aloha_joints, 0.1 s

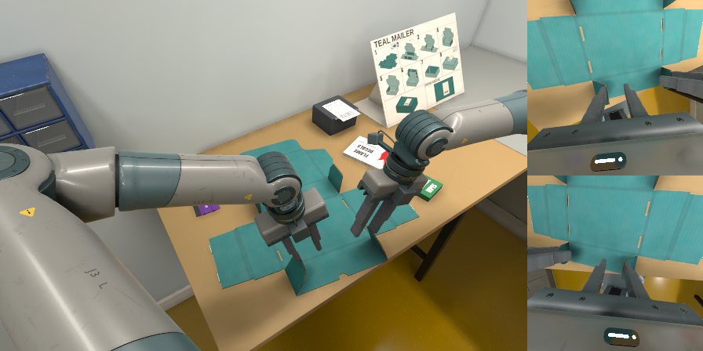R joints 78 38 -86 126 -99 78 -92, 466 -77 88, 0 26 -97, 0 -97 -26, 42. L joints 102 33 -116 126 -93 54 -90, 467 73 88, 0 -25 -97, -1 -97 25, 42. Torso joints 740. Base. Camera 141 252 692, 68 -20 -71, -34 -94 -6
[1.786, 0.585, -2.022, 2.197, -1.621, 0.942, -1.564, 0.33, 1.366, 0.666, -1.497, 2.207, -1.724, 1.363, -1.605, 0.32, 0.740, 0.000, 0.000, 0.000]

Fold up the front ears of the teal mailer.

[1.702, 0.573, -2.041, 2.183, -1.734, 0.877, -1.524, 0.33, 1.288, 0.653, -1.519, 2.192, -1.816, 1.298, -1.609, 0.33, 0.737, 0.000, 0.000, 0.000]
